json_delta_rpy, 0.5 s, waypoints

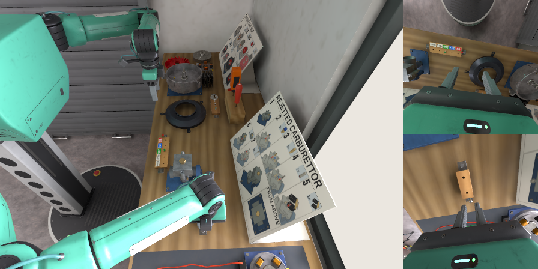R 688 -296 75, 0 0 -100, 100 9 0, 20. L 466 153 233, 0 0 -100, -9 100 0, 59. Base. Camera 694 -529 764, -4 66 -75, 100 6 0

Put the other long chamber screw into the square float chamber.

{"right": {"position": {"x": 0.9, "y": 1.4, "z": -19.3}}, "left": {"position": {"x": -0.1, "y": 0.0, "z": 0.0}, "rotation": {"roll": 0.0, "pitch": -0.1, "yaw": 0.0}}}
